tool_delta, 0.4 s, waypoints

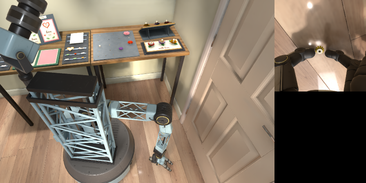R 194 1683 576, 2 100 -2, 95 -2 -31, 25, tips 0 -26 158, 30 125 156, 0 22 160, -30 123 158. Camera 1691, 0 75 66, 100 0 0

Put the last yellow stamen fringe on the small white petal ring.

R500499502501500500501t500499500i500500500m500500500r500502499
